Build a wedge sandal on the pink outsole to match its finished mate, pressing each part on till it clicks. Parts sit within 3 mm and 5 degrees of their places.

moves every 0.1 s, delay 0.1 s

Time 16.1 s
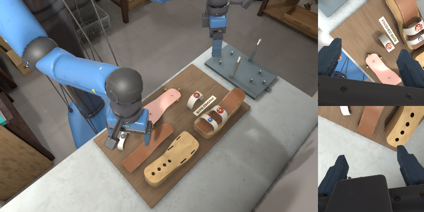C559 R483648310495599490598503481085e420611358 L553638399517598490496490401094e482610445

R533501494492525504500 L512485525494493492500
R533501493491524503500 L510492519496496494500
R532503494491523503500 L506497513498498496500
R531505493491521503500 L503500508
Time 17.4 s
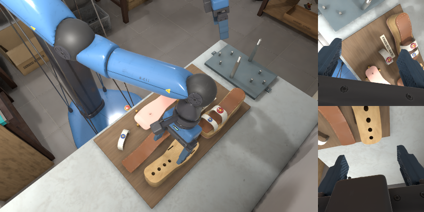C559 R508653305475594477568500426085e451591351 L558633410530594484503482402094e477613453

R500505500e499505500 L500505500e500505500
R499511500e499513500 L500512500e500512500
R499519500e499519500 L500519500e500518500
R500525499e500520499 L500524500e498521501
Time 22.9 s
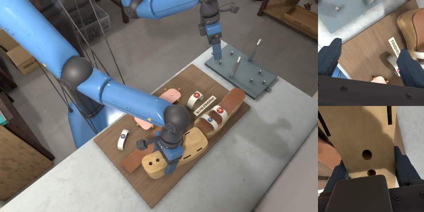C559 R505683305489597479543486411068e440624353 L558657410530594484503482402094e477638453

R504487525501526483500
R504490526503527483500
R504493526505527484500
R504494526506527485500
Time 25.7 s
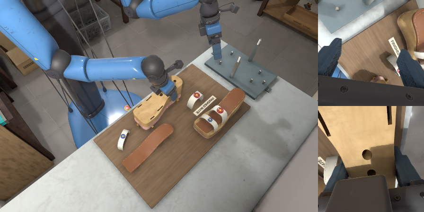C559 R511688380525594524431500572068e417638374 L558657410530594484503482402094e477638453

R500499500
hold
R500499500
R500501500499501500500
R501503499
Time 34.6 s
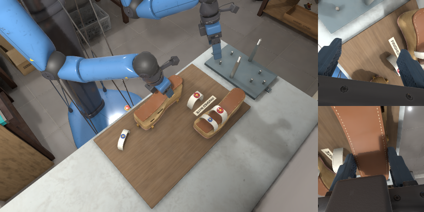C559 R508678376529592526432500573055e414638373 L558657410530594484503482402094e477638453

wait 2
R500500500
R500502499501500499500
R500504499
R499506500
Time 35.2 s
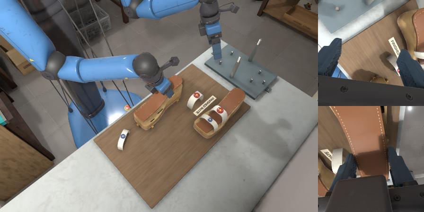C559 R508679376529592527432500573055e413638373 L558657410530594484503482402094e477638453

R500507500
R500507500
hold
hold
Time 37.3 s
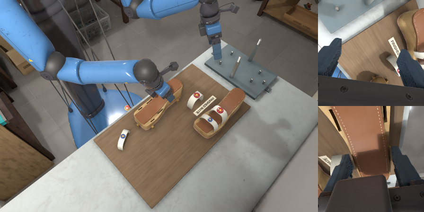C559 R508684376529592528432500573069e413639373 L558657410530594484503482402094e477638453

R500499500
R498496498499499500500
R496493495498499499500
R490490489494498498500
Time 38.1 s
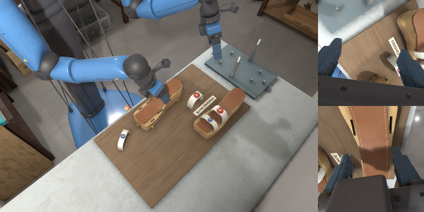C559 R503679369531593517428512568069e405640374 L558657410530594484503482402094e477638453

R465495461476488508500
R465497461478488514500
R465499462481489519500
R466500464485490521500
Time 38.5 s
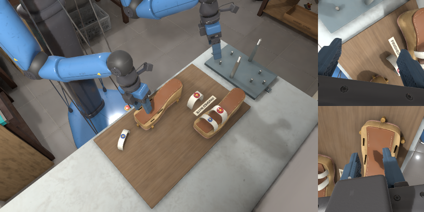C559 R488676353525596490416527548040e398641375 L558657410530594484503482402094e477638453

R468502467488492521500
R474504473491494518500
R481505480494496514500
R489505488497498508500
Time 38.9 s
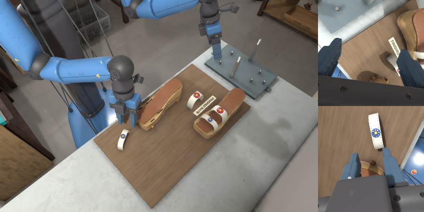C559 R472677337497596471405506530040e400640374 L558657410530594484503482402094e477638453

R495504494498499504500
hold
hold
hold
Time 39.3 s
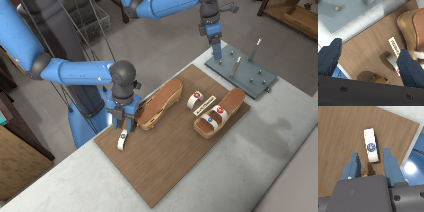C559 R469679333490594468404499528040e400640374 L558657410530594484503482402094e477638453

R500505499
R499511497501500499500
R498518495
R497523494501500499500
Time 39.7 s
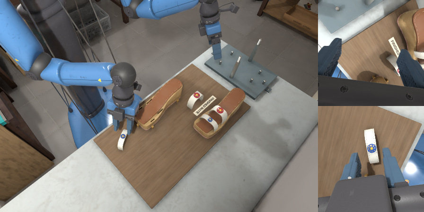C559 R469681332490594468404500528040e400640374 L558657410530594484503482402094e477638453

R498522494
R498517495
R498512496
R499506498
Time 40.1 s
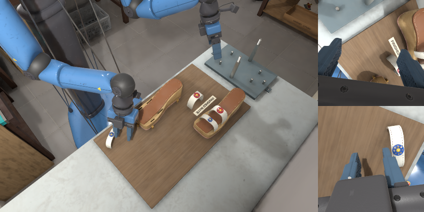C559 R468689330491595469404500528040e399641374 L558657410530594484503482402094e477638453

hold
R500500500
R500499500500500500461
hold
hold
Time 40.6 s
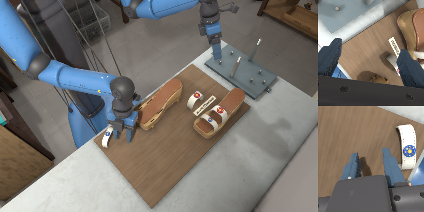C559 R468691329491595469404500528040e398641374 L558657410530594484503482402094e477638453

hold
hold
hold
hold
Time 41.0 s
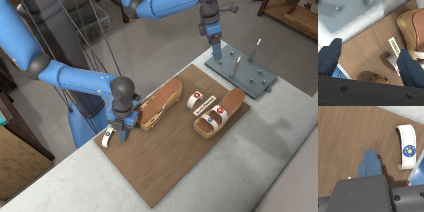C559 R468691329491595469404500528000e398641374 L558657410530594484503482402094e477638453

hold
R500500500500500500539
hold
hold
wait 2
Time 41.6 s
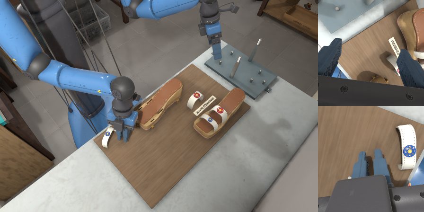C559 R468691329491595469404500528021e398641374 L558657410530594484503482402094e477638453

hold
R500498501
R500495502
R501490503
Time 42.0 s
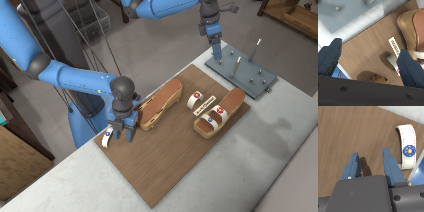C559 R468691329491595469404500528039e398641374 L558657410530594484503482402094e477638453

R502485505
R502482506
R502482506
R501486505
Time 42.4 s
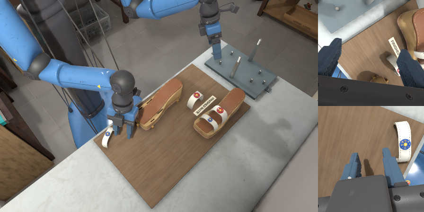C559 R469686331491595469404500528039e399641374 L558657410530594484503482402094e477638453

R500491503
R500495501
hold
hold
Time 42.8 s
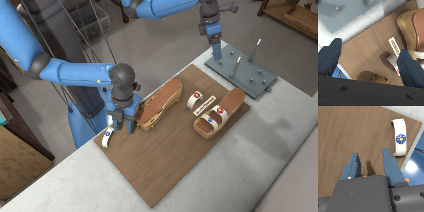C559 R469681333491595469404500528039e400640374 L558657410530594484503482402094e477638453

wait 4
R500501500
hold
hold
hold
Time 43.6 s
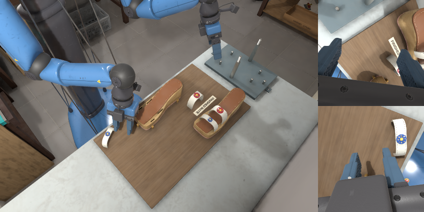C559 R469681333491595469404500528039e400640374 L558657410530594484503482402094e477638453

R497498501
R494497502500501500500
R488495503500502500500
R482493505500502500500
R477493506500502500500
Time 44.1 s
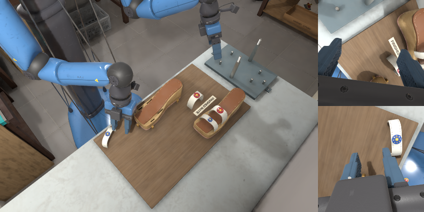C559 R466680334490595469405500530039e397641375 L558657410530594484503482402094e477638453

R475495505500503500500
R479499503
R486503501
R493504500499501500500
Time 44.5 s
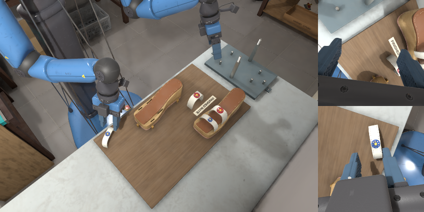C559 R458678336490595470406500533039e389641378 L558657410530594484503482402094e477638453

R498503499
R500502500500500500500
hold
hold
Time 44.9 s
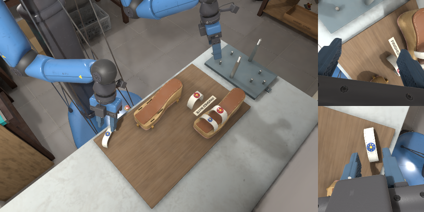C559 R455679336490595469406501534039e387640378 L558657410530594484503482402094e477638453

hold
R499504498
R499510496500500501500
R498517494
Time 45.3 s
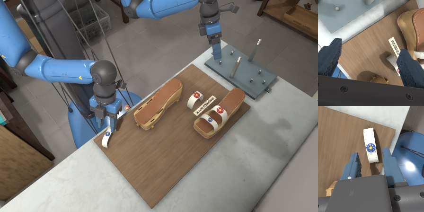C559 R455681335489595469406500534039e387640378 L558657410530594484503482402094e477638453

R498521493
R497519494
R497515495
R498510497
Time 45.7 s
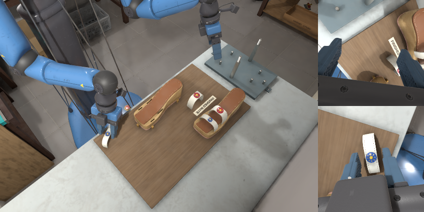C559 R454688333488594469406499534039e386640379 L558657410530594484503482402094e477638453

R499505498
hold
hold
R500500500500500500461
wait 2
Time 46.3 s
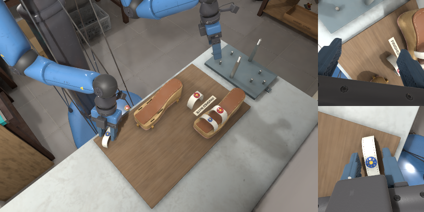C559 R453691332489594469406500534039e386640379 L558657410530594484503482402094e477638453

hold
hold
hold
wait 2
R501496501500499500500
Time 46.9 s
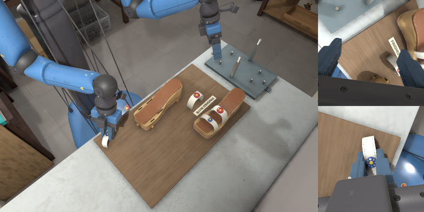C559 R453691332489594469406500534019e386640379 L558657410530594484503482402094e477638453

R503493503500497500500
R509488506500492500500
R516485509500486500500
R523484514501480500500
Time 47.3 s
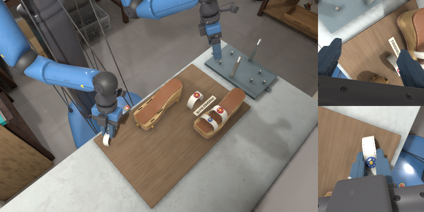C559 R455688333491594468404500528019e386640379 L558657410530594484503482402094e477638453

R529485518501475500500
R532488519500472500500
R532491519500470500500
R532493520501470500500
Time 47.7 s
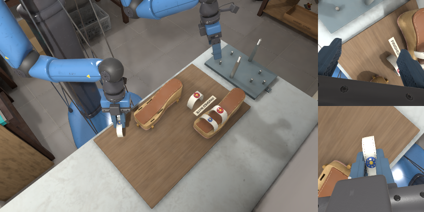C559 R467682340502595467400499492019e389641377 L558657410530594484503482402094e477638453

R531494521501471500500
R531496521500472499500
R530498520500475499500
R525501517500481499500
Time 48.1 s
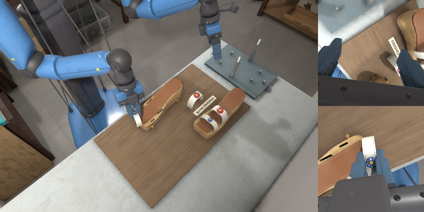C559 R480680348514595471411499454019e395641376 L558657410530594484503482402094e477638453

R518503513500486500500
R510504507500492500500
R505504503500496500500
hold
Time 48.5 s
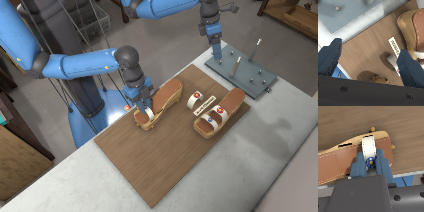C559 R489680354521595475427499432019e399641376 L558657410530594484503482402094e477638453

hold
hold
R499502500501501499500
R499504500
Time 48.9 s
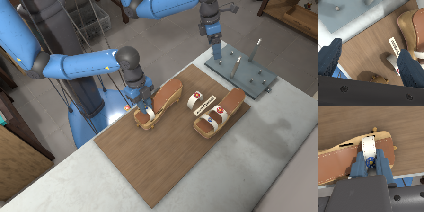C559 R490681355522595476428499431019e399641376 L558657410530594484503482402094e477638453

R499505499
R499506500
R500506500
R500506500
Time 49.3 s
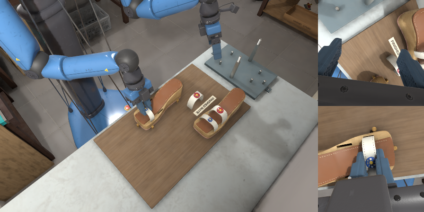C559 R490684355523594476428500431019e398641376 L558657410530594484503482402094e477638453

hold
hold
hold
R500503500
R500505500
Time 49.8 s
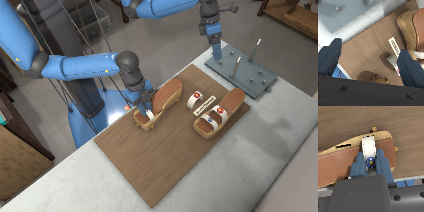C559 R490685355523595476428500431019e398641376 L558657410530594484503482402094e477638453

R500506500
R500506500
R499509500
R499511500
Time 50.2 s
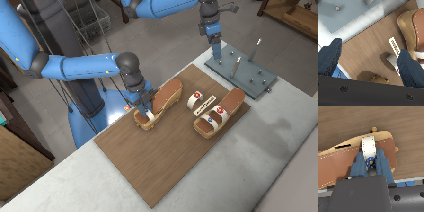C559 R490686355523594476427500431019e397641376 L558657410530594484503482402094e477638453

hold
hold
R499505500
R499501500501500501513
hold
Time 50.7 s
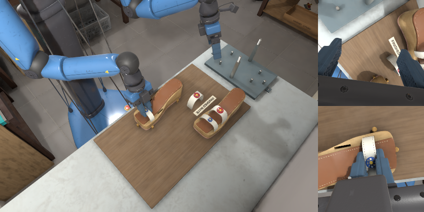C559 R490687355523594476427500431019e397641376 L558657410530594484503482402094e477638453

R499500500500500500500
hold
hold
R500500500
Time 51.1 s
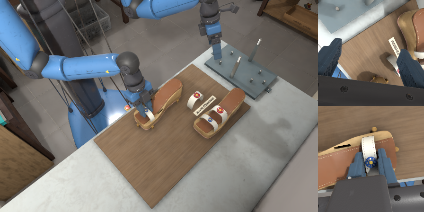C559 R490687355523594476427500431032e397641376 L558657410530594484503482402094e477638453

hold
R500496501500499500500
R500491502500497500500
R502483504501492501500
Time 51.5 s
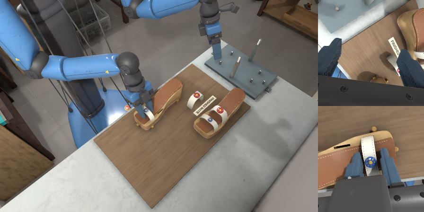C559 R490686355523594476428500431032e397641376 L558657410530594484503482402094e477638453

R505475505501486501500
R511470507500480501500
R518471510500475501515
R525477511501472501500
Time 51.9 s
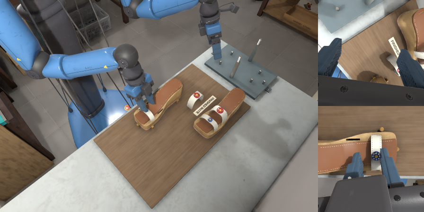C559 R492676357526595482443500418032e400640376 L558657410530594484503482402094e477638453

R530483511501471501500
R533490511500470500500
R534496510500470500500
R534500510500470500500
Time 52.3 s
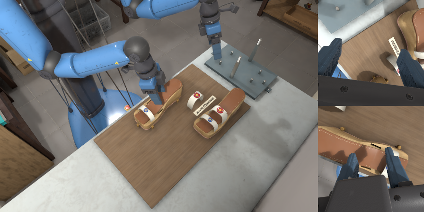C559 R505669362530595495484500401047e412639374 L558657410530594484503482402094e477638453

R535502510500469500500
R535504510500469500500
R535505510500471499500
R535507510501473499500
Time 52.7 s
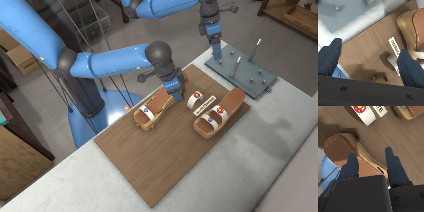C559 R520670366529595509530500405047e427634372 L558657410530594484503482402094e477638453

R533509510501475499500
R528509508501480499500
R520509507501487499500
R512507504501493499500
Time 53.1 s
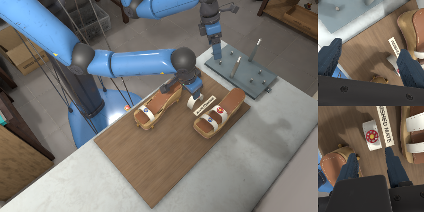C559 R533673370525595519561500421047e442626369 L558657410530594484503482402094e477638453

R505504502500497499500
R501502501
R500501501500500500500
R500500500
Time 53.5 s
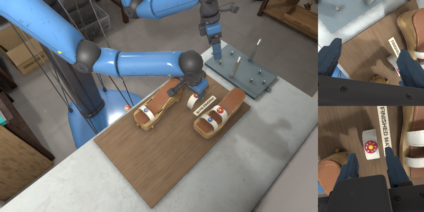C559 R538676371523595522568500427047e445624369 L558657410530594484503482402094e477638453

hold
R500500500
R501504501
R502510503
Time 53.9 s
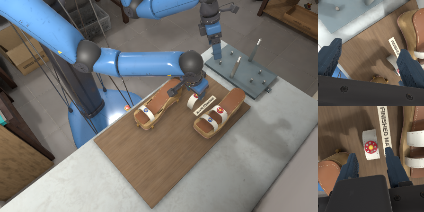C559 R538676371523595523568501427047e445624369 L558657410530594484503482402094e477638453

R504516504
R506520505500500499500
R505518505
R503515504
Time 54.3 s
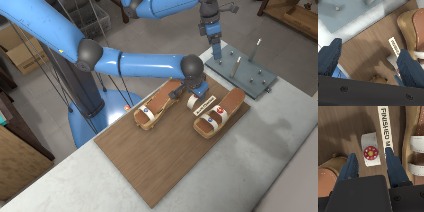C559 R540681373523595523568501427047e447623370 L558657410530594484503482402094e477638453

R502509502
R501504501
hold
R500500500
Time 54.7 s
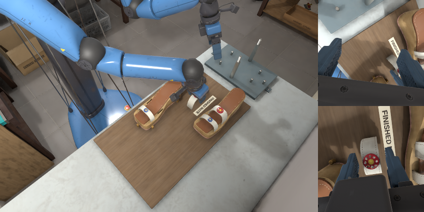C559 R541687374524594523568500427047e448622370 L558657410530594484503482402094e477638453

R500500500500500500460
R500500500500500500460
R500499500500500500460
hold
R500500500500500500460
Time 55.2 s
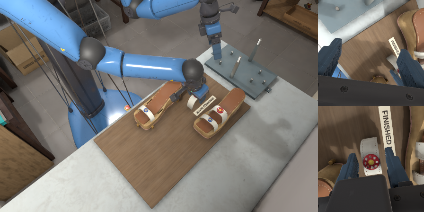C559 R541687374524594523568500427047e448622370 L558657410530594484503482402094e477638453

R500500500500500500469
hold
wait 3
R500497500
R500492499500502500500
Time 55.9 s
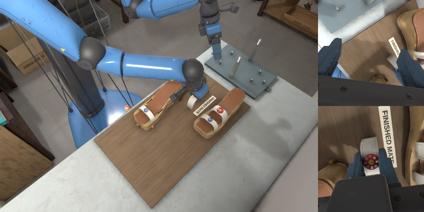C559 R541687374524594523568500427027e448622370 L558657410530594484503482402094e477638453

R499483499500507500500
R498476499500511500500
R496469499500517500500
R493466498500522500500
